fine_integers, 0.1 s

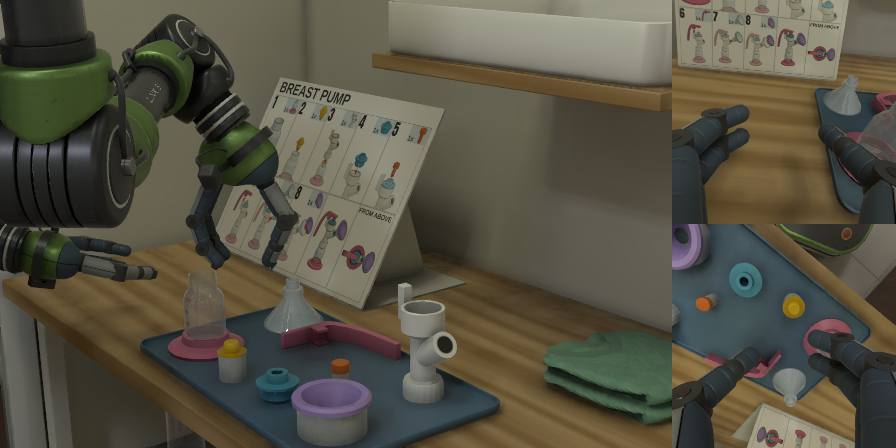R 434 -90 957, 6 3 -100, -40 91 1, 42, tips 0 -30 145, 12 29 147, -12 29 147. L 472 152 889, 91 -26 -31, -28 -96 0, 61, tips 0 40 146, 12 -38 147, -12 -38 147. Base. Camera -460 -938 1334, 75 60 -27, 62 -79 -2
43370,-8963,95747,-6358,30106,327,4215,0,-3025,14528,1152,2900,14675,-1151,2900,14675,47159,15191,88908,23934,-3416,17371,6100,0,3968,14553,1151,-3842,14686,-1152,-3842,14686,0,0,0

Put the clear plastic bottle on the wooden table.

43277,-8971,95370,-6356,30094,308,4247,0,-3097,14588,1152,2936,14682,-1152,2936,14682,47107,15223,88440,23934,-3418,17370,6159,0,4067,14542,1152,-3879,14689,-1152,-3879,14689,-1,2,-1
